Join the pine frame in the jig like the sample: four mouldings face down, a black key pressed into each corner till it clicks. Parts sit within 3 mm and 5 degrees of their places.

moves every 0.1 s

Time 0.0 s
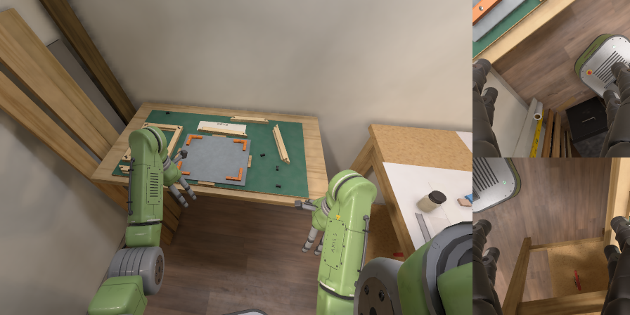C549 R556666320494599510522492597126t518426647i518574647m482574647r482426647e540634245 L443666355509599506572498431126t518574647i518426647m482426647r482574647e442631280 E490549

R500499499 L500499499
hold
Re501504503
hold
hold
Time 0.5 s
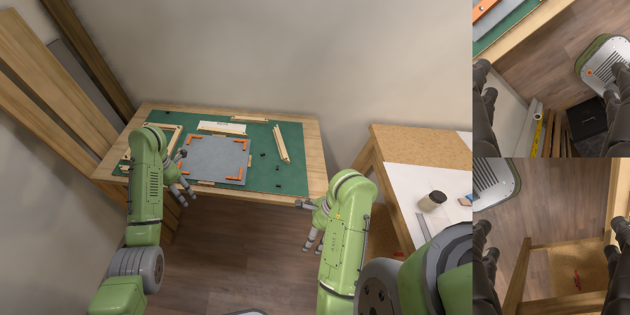C549 R556665320494599510522492597126t518426647i518574647m482574647r482426647e541634246 L443665356509599506572498431126t518574647i518426647m482426647r482574647e442631280 E490549

Re501504502 Le500498501
hold
hold
hold
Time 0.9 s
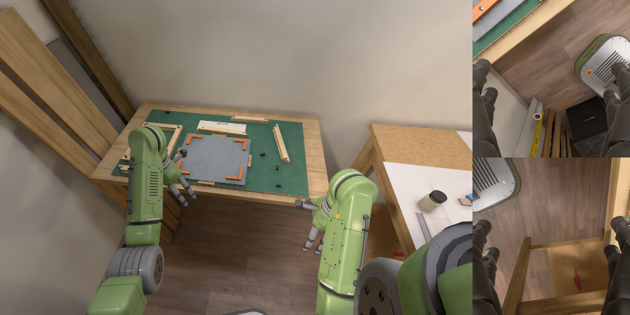C549 R556665320494599510522492597126t518426647i518574647m482574647r482426647e541635246 L443665356509599506572498431126t518574647i518426647m482426647r482574647e442630280 E490549

B502500500
B508500499
B519500498
B530500496
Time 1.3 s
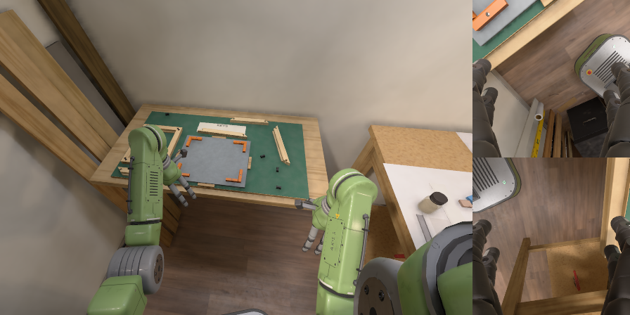C549 R555665321494599510522491597126t518426647i518574647m482574647r482426647e541635247 L442664357509599506572498431126t518574647i518426647m482426647r482574647e441631281 E490549

B540499495
R499502505 B548499494
B553499494
B555499494
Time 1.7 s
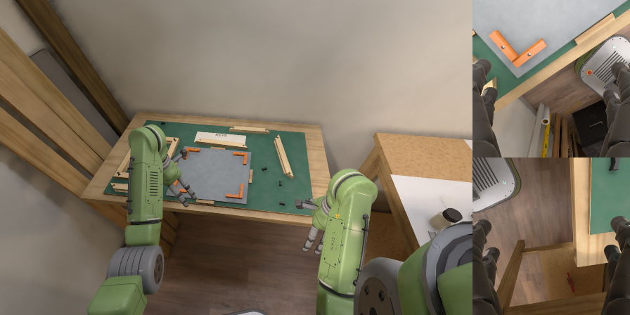C549 R556665320494599510522492597126t518426647i518574647m482574647r482426647e541635243 L443665356509599506572498431126t518574647i518426647m482426647r482574647e442630277 E490549

B554499494
B550499494
B545499495
B537499496
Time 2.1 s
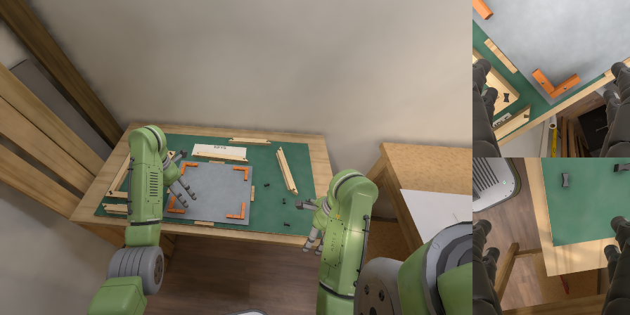C550 R556665319494599510522492597126t518426647i518574647m482574647r482426647e541635243 L443665355509599505572497431126t518574647i518426647m482426647r482574647e442630277 E490549

B528500497
B516500498
hold
hold
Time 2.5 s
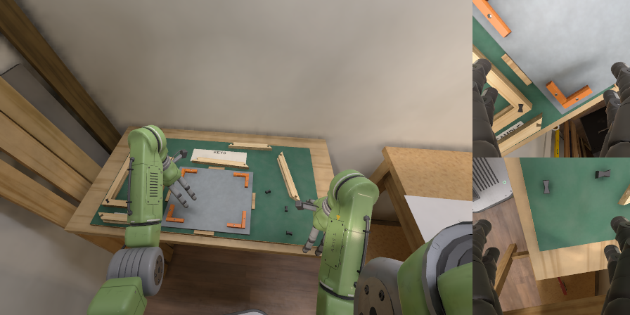C550 R556665318494599509522492597126t518426647i518574647m482574647r482426647e541635244 L443665354509599505572497431126t518574647i518426647m482426647r482574647e442630278 E490549

hold
hold
hold
hold
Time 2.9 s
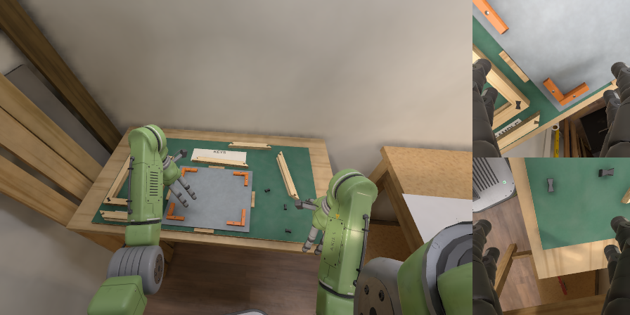C549 R556665320494599510522492597126t518426647i518574647m482574647r482426647e541635247 L443665356509599506572498431126t518574647i518426647m482426647r482574647e441630281 E490549

hold
hold
hold
Rt500502500i500499500m500499500r500501500 L497499496500507500500t500498500i500502500m500502500r500498500
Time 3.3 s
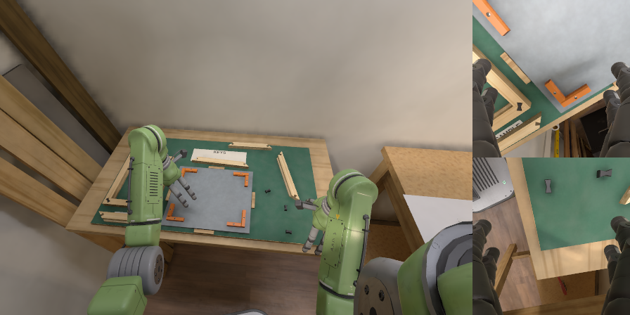C549 R556665320494599510522492597126t518426647i518574647m482574647r482426647e541635246 L443665355509599506572498430126t518574647i518426647m482426647r482574647e442630280 E490549

Rt500507500i500493500m500493500r500507500 L494500496500516501500t500493500i500507500m500507500r500493500
Rt500512500i500488500m500488500r500512500 L491501496500523501500t500488500i500512500m500512500r500488500
Rt500511500i500489500m500489500r500511500 L489502495500528501500t500489500i500511500m500511500r500489500
Rt500509499i500490499m500490499r500510499 L487502494500531501500t500491500i500511500m500511500r500489500
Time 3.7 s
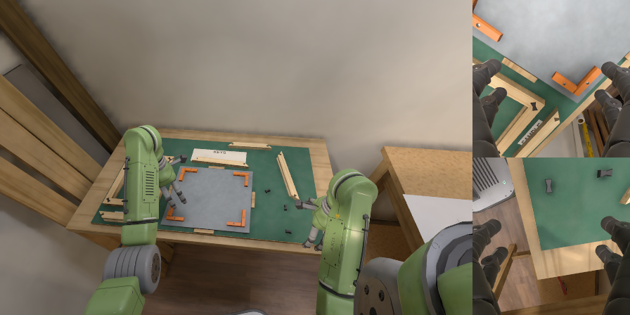C549 R556665320494599510522492597107t518438647i518562647m482562647r482438647e541635246 L439666354509600502544498410107t518562647i518438647m482438647r482562647e440629280 E490549

Rt500506500i500489500m500489500r500511500 L486502493501531501500t500494500i500511500m500511500r500489500
Rt500505500i500489500m500489500r500511500 L486501492501532501500t500495500i500511500m500511500r500489500
Rt500505500i500488500m500488500r500512500 L486502491500532501500t500495500i500511500m500511500r500489500
Rt500506500i500489500m500489500r500511500 L486501492499532501500t500494500i500511500m500511500r500489500
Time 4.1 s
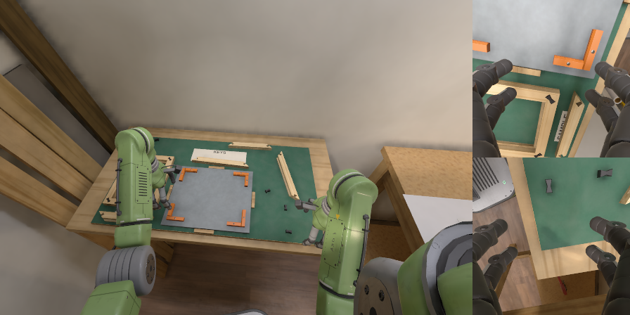C549 R556665320494599510522492597087t518445647i518549647m482549647r482451647e541635246 L433667351508600499500499400088t518555647i518451647m482451647r482549647e438627279 E490549

Rt500507500i500489500m500489500r500511500 L486502493498532501500t500492500i500511500m500511500r500489500
Rt500508500i500488500m500488500r500512500 L485502494498532500500t500492500i500512500m500512500r500488500
Rt500509500i500488500m500488500r500512500 L485502493497532500500t500491500i500512500m500512500r500488500
Rt500509500i500495500m500495500r500506500 L486501493496531500500t500491500i500510500m500510500r500490500
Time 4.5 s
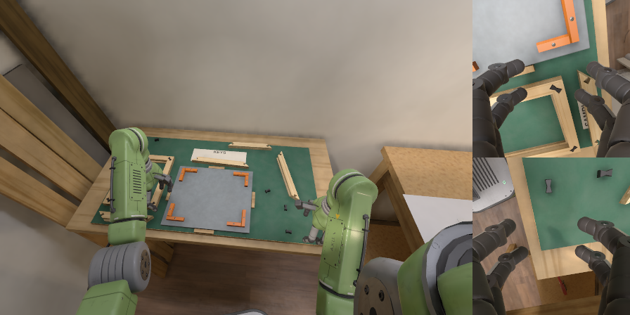C549 R556665320494599510522492597064t518455647i518535647m482535647r482465647e541635246 L427668348506600492456496410064t518545647i518464647m482464647r482536647e437623279 E490549

Rt500509500i500495500m500495500r500505500 L486501493495531501500t500491500i500505500m500505500r500495500
Rt500511500i500496500m500496500r500504500 L485500494495531502500t500490500i500503500m500503500r500497500
Rt500502500i500494499m500494499r500506499 L485500494495532502500t500498499i500504499m500504499r500496499
Rt500510498i500481495m500481495r500519495 L485500494494532501500t500490498i500517496m500517496r500483496
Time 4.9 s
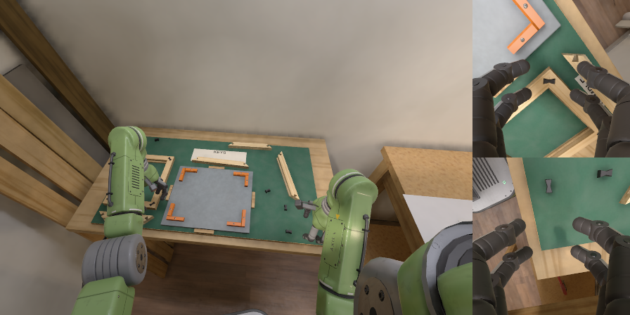C549 R556665320494599510522492597050t518464647i518530646m482530646r482470646e541635246 L420668346499599484422489439050t518536647i518470646m482470646r482530646e436618281 E490549

Rt500503500i500499500m500499500r500501500 L485500494494531501500t500496500i500501500m500501500r500499500
Rt500507499i500494499m500494499r500506499 L486500495493531502500t500492499i500507498m500507498r500493498
Rt500500501i500509502m500509502r500491502 L486500495493531502500t500500501i500492502m500492502r500508502
Re500501501 L486499495492531502500e502486504
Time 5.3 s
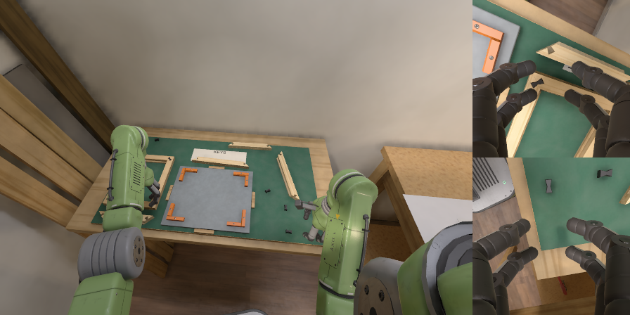C549 R556665320494599510522492597041t518470646i518526646m482526646r482474646e541635246 L414669344488596477404483479040t518530646i518474646m482474646r482526646e436613283 E490549

L486499495491531502500
L487498495491530503500
L488499495491530504500
L488499496491530505500
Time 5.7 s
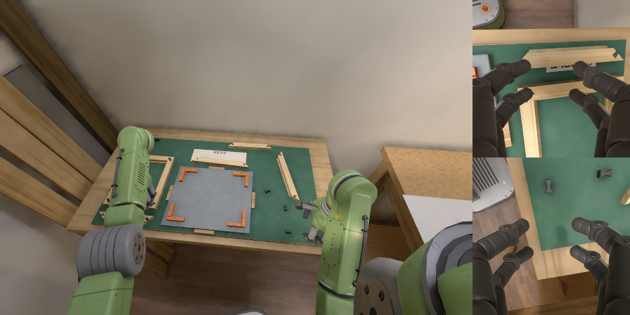C549 R556666320494599510522492597046t518469647i518531646m482531646r482470646e541636246 L408669342473592473405479524045t518531647i518470647m482470647r482530647e437610283 E490549

L487500496490530505500
L487499496491530504500
L488500496491530504500
L488501496490530505500
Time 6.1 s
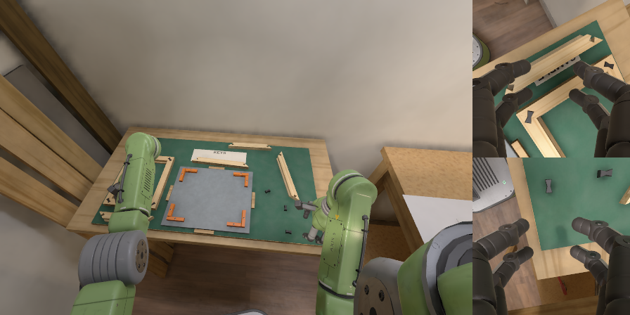C549 R556666320494599510522492597046t518469647i518531646m482531646r482470646e541636246 L402669341456587476426480564045t518531647i518470647m482470647r482530647e439610280 E490549

L488502496490530505500
L488503496490530505500
L489503496490529505500
L489503496490529507500
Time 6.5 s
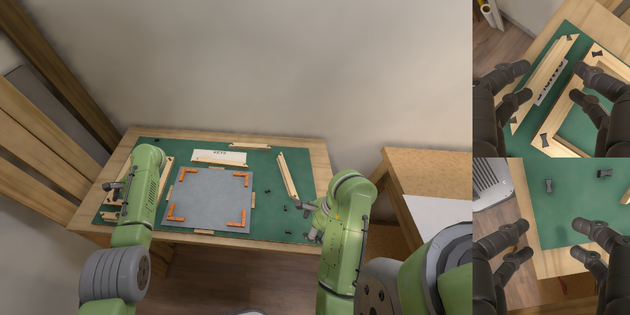C549 R556666320494599510522492597046t518469647i518531646m482531646r482470646e541636246 L397670341442580486460488591045t518531647i518470647m482470647r482530647e441613274 E490549

L490504496490529507500
L491504496491528508500
L492503496492526508500
L493502496494521507500
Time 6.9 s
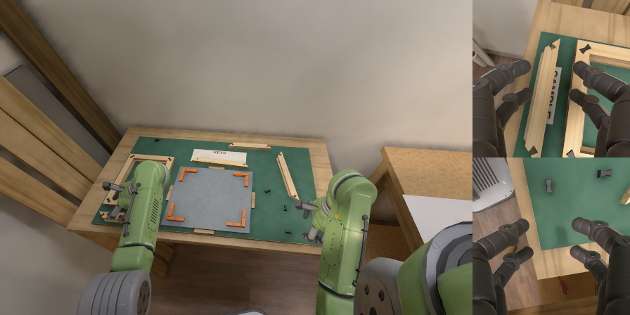C549 R556666320494599510522492597046t518469647i518531646m482531646r482470646e541636246 L393671340431572501499498600045t518531647i518470647m482470647r482530647e442616264 E490549

L495502497496516506500
Le501497490
L499501499500503501500
hold
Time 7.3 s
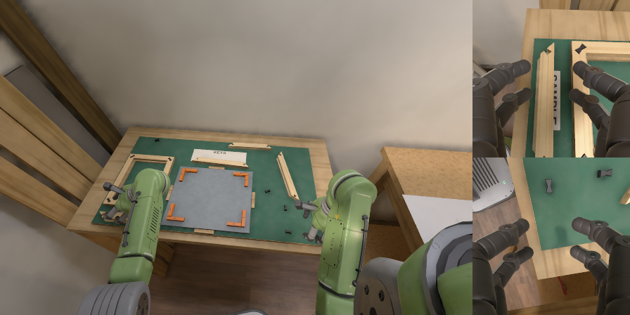C549 R556666320494599510522492597046t518469647i518531646m482531646r482470646e541636247 L392672340428569507510500600045t518531647i518470647m482470647r482530647e443617260 E490549

L500500499500500500500
hold
hold
L500499498
R500499498 L500498497
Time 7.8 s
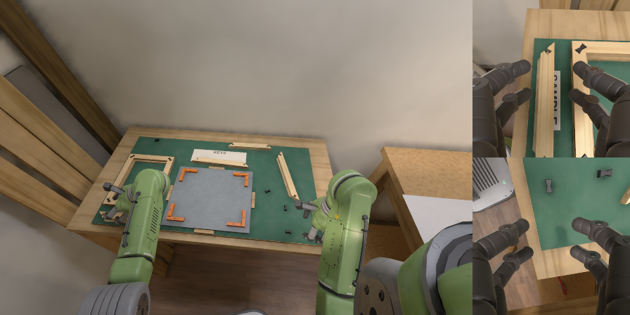C549 R556666320494599510522492597046t518469647i518531646m482531646r482470646e541636246 L392672340428569507510500600045t518531647i518470647m482470647r482530647e443617259 E490549

hold
hold
L500500499
hold
L501504498t500499500i500502500m500502500r500498500
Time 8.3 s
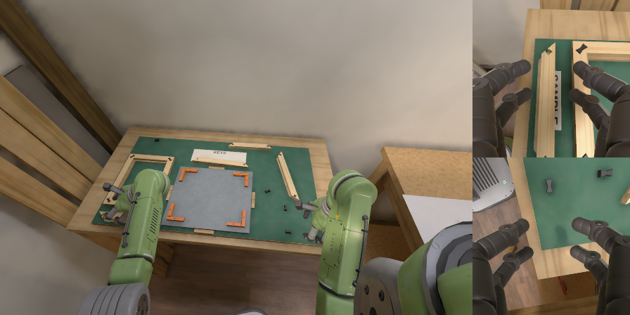C549 R556666320494599510522492597046t518469647i518531646m482531646r482470646e541636246 L392672340428569507510500600045t518531647i518470647m482470647r482530647e443617259 E490549

L501511496t500493499i500510498m500510498r500490498
L501517495t500498500i500503500m500503500r500497500
L501518497t500495499i500507498m500507498r500493498
L501516498t500501501i500497501m500497501r500503501
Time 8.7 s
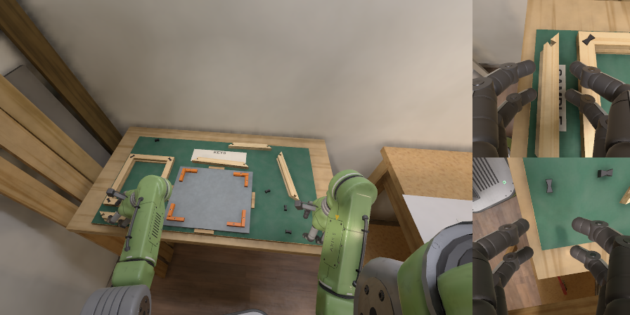C549 R556666320494599510522492597046t518469647i518531646m482531646r482470646e541636246 L392678338428569507510500600035t518527646i518476646m482476646r482524646e443619259 E490549

L500512499
L500507499t500501500
hold
L500500499
hold
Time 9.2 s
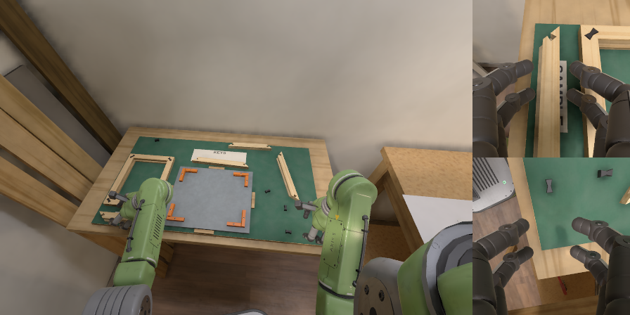C549 R556666320494599510522492597046t518469647i518531646m482531646r482470646e541636246 L392681338428569507510500600038t518527646i518473647m482473647r482527647e443621259 E490549

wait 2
Lm500509500r500491500
Lr500492500
Lm500509500r500492500
Lm500506500r500493500
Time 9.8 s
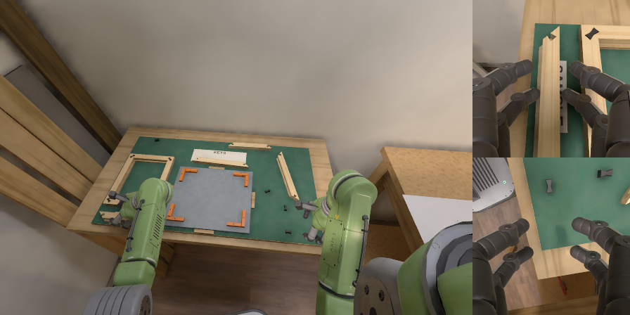C549 R556666320494599510522492597046t518469647i518531646m482531646r482470646e541636246 L392681338428569507510500600038t518527646i518473647m482480647r482520647e443621259 E490549

Lr500496500
Lm500504499r500495499
Lm500507498r500493498
Lm500509497r500491497
Lm500511496r500489496
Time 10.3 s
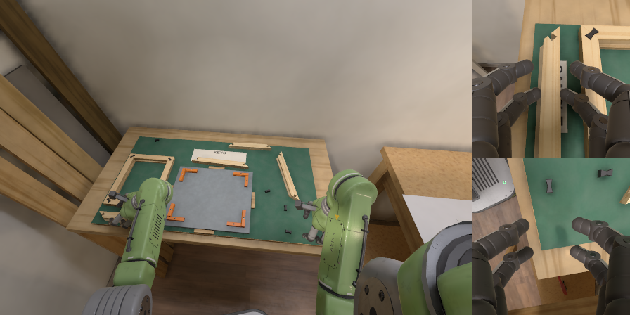C549 R556666320494599510522492597046t518469647i518531646m482531646r482470646e541636246 L392681338428569507510500600038t518527646i518473647m482481647r482518647e443621259 E490549

Lm500512496r500488496
Lm500513495r500488495
hold
L500497499
L500485499
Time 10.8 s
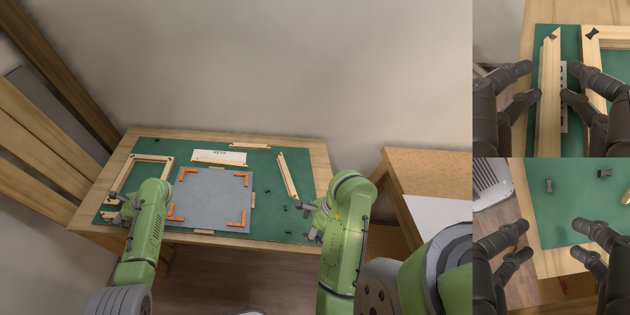C549 R556666320494599510522492597046t518469647i518531646m482531646r482470646e541636246 L392681338428569507510500600038t518527646i518473647m482482647r482518647e443621259 E490549

L502473500500501500500
L515467502500507500500
L530470504500513500500e507501482
L545481506500519500500e508506478
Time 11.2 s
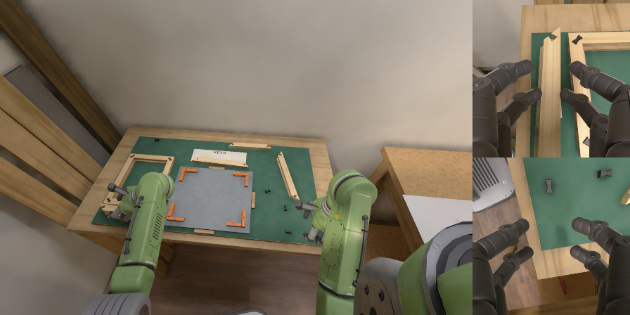C549 R556665320494599510522492597046t518469647i518531646m482531646r482470646e541636246 L398669340429569514519500598038t518527646i518473647m482482647r482518647e444618254 E490549

L553492509500522500500e507510479
Re500499501 L558498510500524500500e506510480
L558500510500525500500
L558500510500525500500
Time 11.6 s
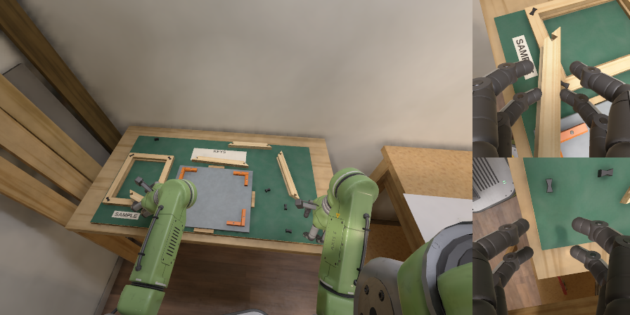C549 R556664320494599510522492597046t518469647i518531646m482531646r482470646e541634247 L421666344437569536550500587039t518527646i518473647m482482647r482518647e446620246 E490549

L558500510500525500500
L558500510500525500500
L558501510500525500500
L558500511501525499500
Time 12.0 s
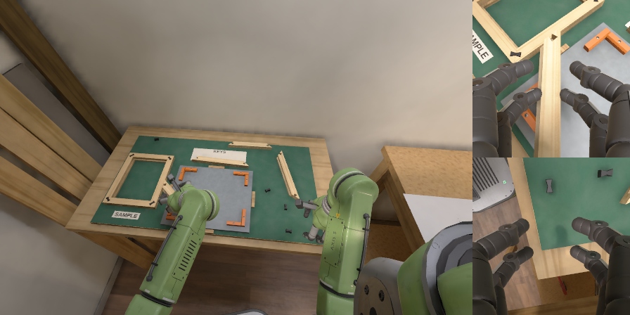C549 R556664320494599510522492597046t518469647i518531646m482531646r482470646e541634247 L445666349452569555576501565039t518527646i518473647m482482647r482518647e447621243 E490549

L558500510501526499500
L558500510500526499500
L558501510500525499500
L558503511500525499500
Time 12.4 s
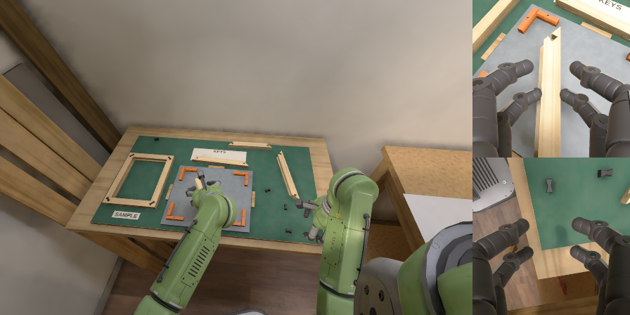C549 R556664320494599510522492597046t518469647i518531646m482531646r482470646e541634247 L469666354474569568594501535039t518527646i518473647m482482647r482518647e449622243 E490549

L557505510500525499500
L555505510500524499500e508497510
L550505508500522499500e509497511
L541504507500519499500
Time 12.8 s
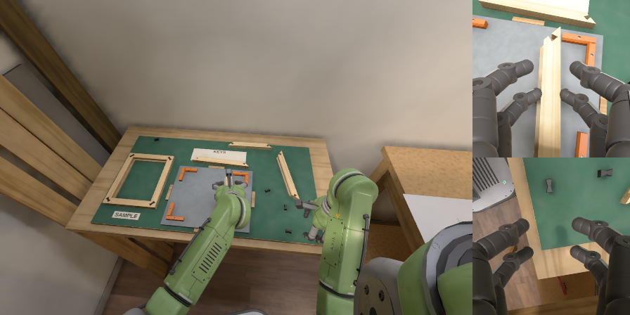C549 R555664320494599510522492597046t518469647i518531646m482531646r482470646e541635246 L492669358497569572600501503039t518527646i518473647m482482647r482518647e452622248 E490549

L530504505500514499500
L517501503501508499500
hold
hold
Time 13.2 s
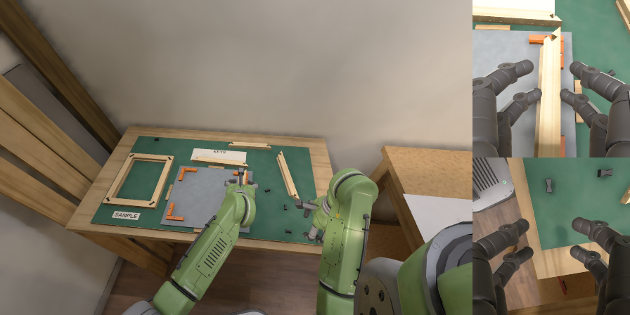C549 R555664320494599510522492597046t518469647i518531646m482531646r482470646e540635246 L501670359507569572599501490039t518527646i518473647m482482647r482518647e454622250 E490549

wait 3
L499499499
hold
L499499499
hold
hold
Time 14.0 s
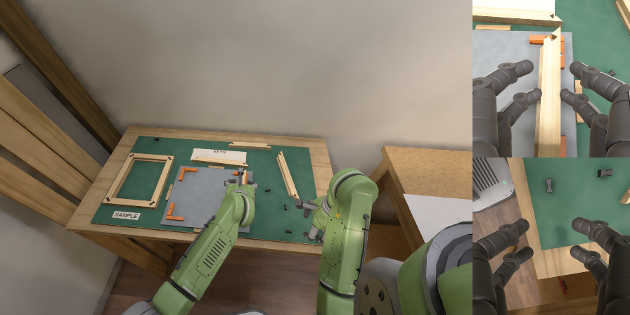C549 R555664320494599510522492597046t518469647i518531646m482531646r482470646e541635246 L501670359507569572599500490039t518527646i518473647m482482647r482518647e454622250 E490549

L499507499500500501500
L499513499500499502500
L499514498
L499509499
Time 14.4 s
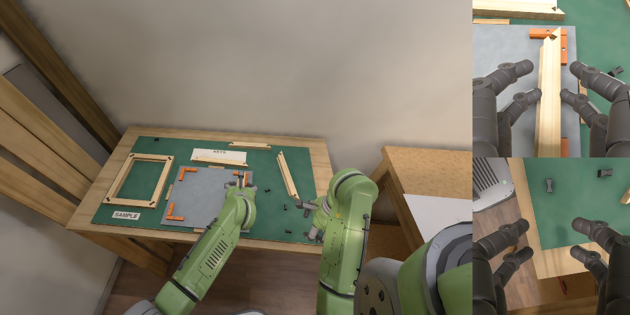C549 R555664320494599510522492597046t518469647i518531646m482531646r482470646e541635246 L500674359505569572600502491039t518527646i518473647m482482647r482518647e454623250 E490549

L498507499
L497506499
L498505498
L499505498
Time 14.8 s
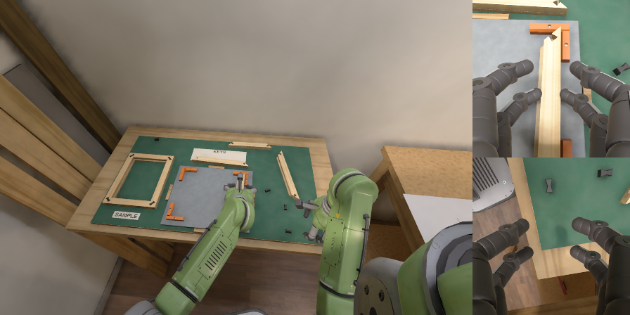C549 R556664320494599510522492597046t518469647i518531646m482531646r482470646e541635246 L500677359505569572600502491039t518527646i518473647m482482647r482517646e454624250 E490549

L500503499
L500502499
L500501499
hold
Lm500502500r500498500
Lm500504499r500497500
Lm500503499
Lm500502500r500498500
L499500499m500500499r500500499
L499499499t500502500i500498500m500499500r500501499
Lt500503500i500497500m500498500r500502499
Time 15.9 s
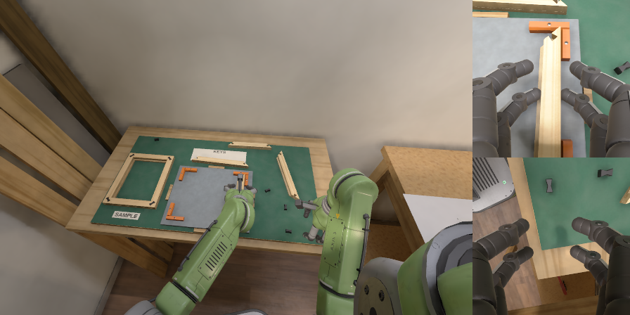C549 R555664320494599510522492597046t518469647i518531646m482531646r482470646e541635246 L500677359505569572600502491039t518528646i518472647m482481647r482519647e454625250 E490549

L500496499t500504500i500496500m500498500r500502500
L500491499t500504500i500496500m500496500r500503500
L499479499t500501500i500499500m500494500r500506500
L495470500t500499500i500501500m500491500r500509500
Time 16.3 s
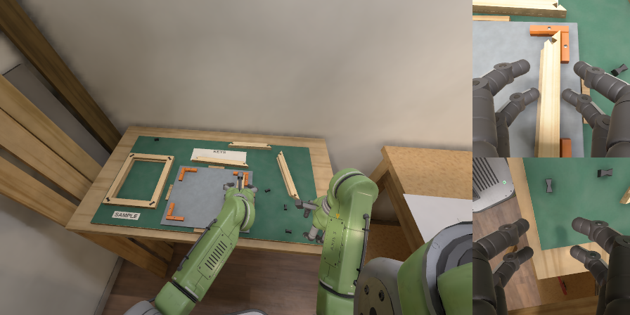C549 R555664320494599510522492597046t518469647i518531646m482531646r482470646e541635246 L500674359505569572600502491047t518532646i518468647m482477647r482522647e454624250 E490549

L478470504500496500500
L458479507500493500500
L447486510501491500500
L444491511501490500500
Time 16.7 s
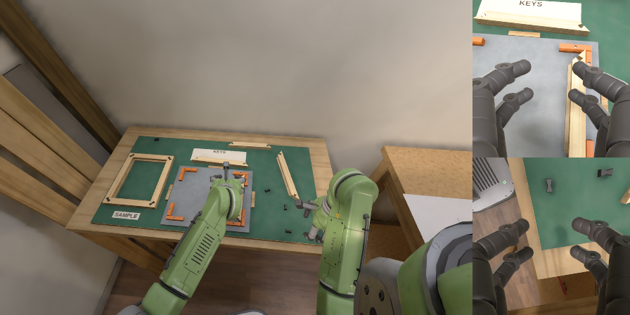C549 R555664320493599510522492597046t518469647i518531646m482531646r482470646e540635246 L486665362500569573600502498044t518530646i518470647m482470647r482529647e451621248 E490549

L444492511501490500500
L445494510500490500500
L445495510500490500500
L445495511501490501500
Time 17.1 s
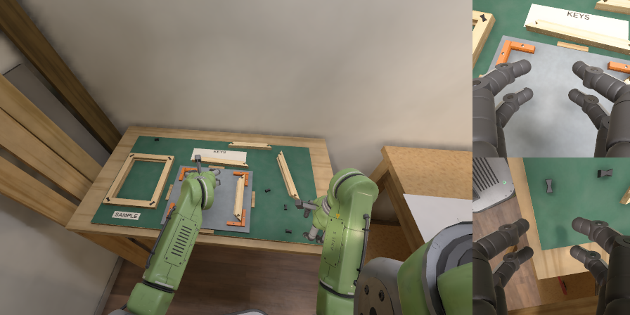C549 R556664320494599510522492597046t518469647i518531646m482531646r482470646e541635246 L463662367491569572599501512044t518530646i518470647m482470647r482530647e448621248 E490549

L445494511501490501500
L445495510501490500500
L444496510500490500500e494495510
L445496510500490501500
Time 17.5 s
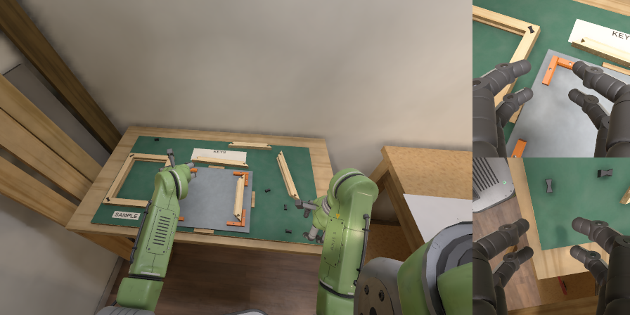C549 R556665320494599510522492597046t518469647i518531646m482531646r482470646e541635246 L440661372481568571597501525044t518530646i518470647m482470647r482530647e446620251 E490549

L445495511501490501500
L445497510501490500500
L445496510501490500500
L445496510500490501500
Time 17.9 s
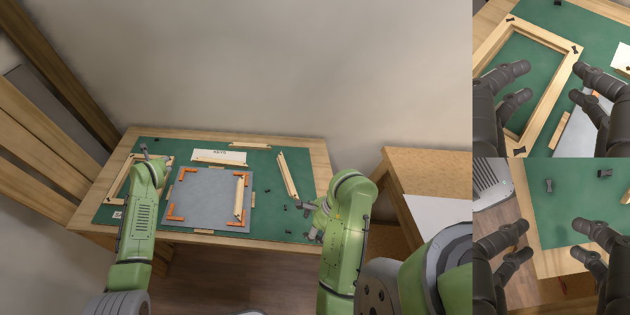C549 R556665320494599510522492597046t518469647i518531646m482531646r482470646e541635246 L417660377472568568592500538044t518530646i518470647m482470647r482530647e442620257 E490549

L445495510500490501500
L445496510500490500500
L445496510501491500500
L446496511501491501500
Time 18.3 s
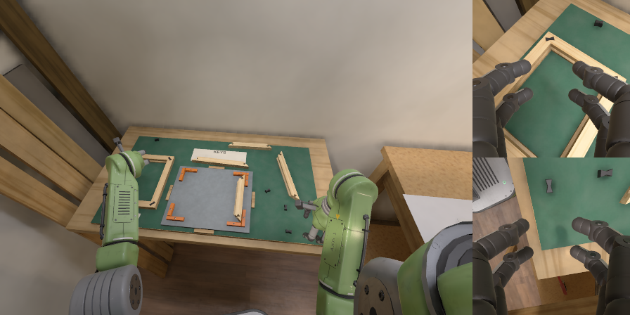C549 R556665320494599510522492597046t518469647i518531646m482531646r482470646e541635246 L394658381463568563587500550044t518530646i518470647m482470647r482530647e436618267 E490549

L445496511501490501500
L445495510501490500500
L446495510500490500500
L448495510500491501500
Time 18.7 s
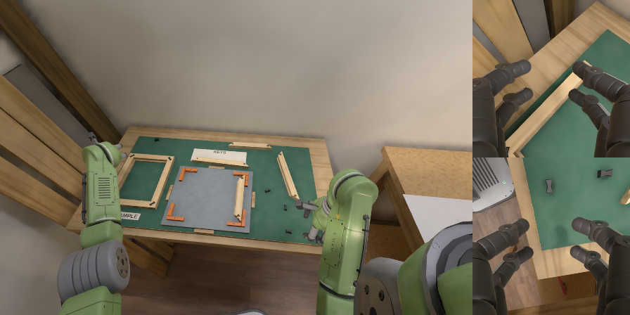C549 R556665320494599510522492597046t518469647i518531646m482531646r482470646e541635246 L371657386455567558579500561044t518530646i518470647m482470647r482530647e428614278 E490549

L454496509501492501500
L464497507501493501500
L480498503
hold
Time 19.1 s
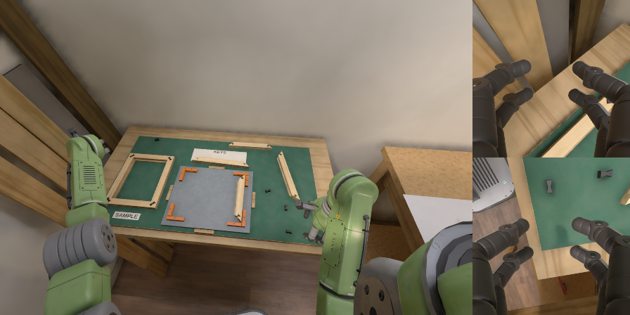C549 R556665319494599510522492597046t518469647i518531646m482531646r482470646e541635246 L356656389449567554573500569044t518530646i518470647m482470647r482530647e421610285 E490549

L501498499500500500500
hold
hold
hold
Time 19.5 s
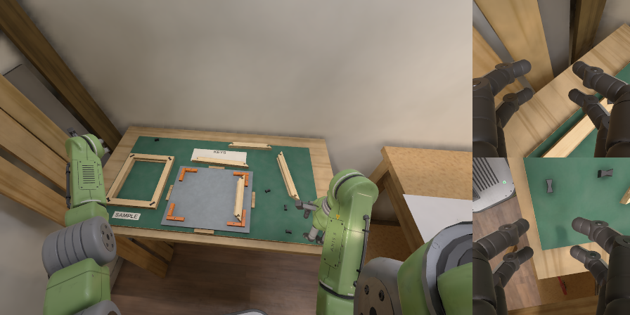C549 R556665319494599510522492597046t518469647i518531646m482531646r482470646e541635246 L355656389449567554573500569044t518530646i518470647m482470647r482530647e421610286 E490549

hold
hold
L502499499
hold
hold
